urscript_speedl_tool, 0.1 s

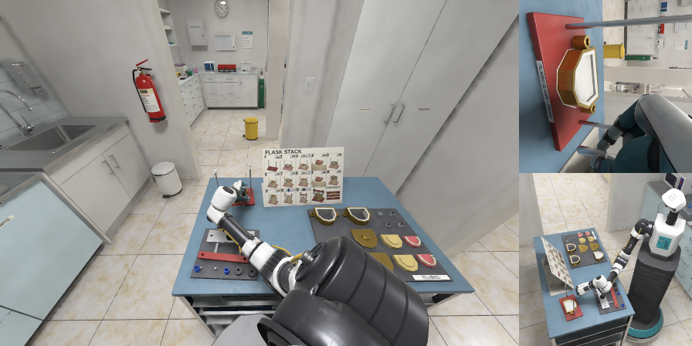R -61 612 591, 64 71 31, -44 0 90, 0, tips 16 38 124, 16 58 125, 7 45 62, -10 42 56, -22 41 51. Base. Head -51 38. Camera 1558, 0 62 79, 100 0 0

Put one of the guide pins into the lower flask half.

speedl(in_tool([-0.017, 0.112, 0.042, 0.00, 0.00, 0.00]), a=5)
rq_move(255)
set_thumb([0.000, 0.000, 0.000])
set_index([0.000, 0.000, 0.000])
set_middle([0.000, 0.000, 0.000])
set_ring([0.000, 0.000, 0.000])
set_little([0.000, 0.000, 0.000])
set_base([0.000, 0.000, 0.00])
set_head([0.00, 0.00])
